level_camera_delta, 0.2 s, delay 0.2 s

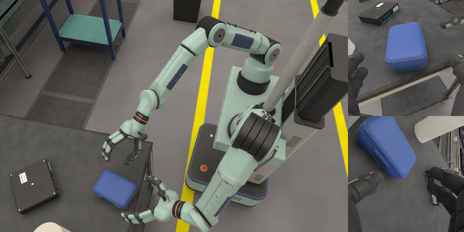R -183 963 419, -49 56 -67, -70 -71 -9, 80, tips 0 -52 177, 15 50 178, -15 50 178. L -87 988 268, -81 48 35, 45 12 88, 147, tips 0 86 176, 15 -84 178, -15 -84 178. Camera 1074, 4 83 55, 100 -5 0

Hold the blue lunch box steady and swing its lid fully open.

R497507496t500501500i500500500m500500500 L486511507500500500492t500494500i500504500m500504500
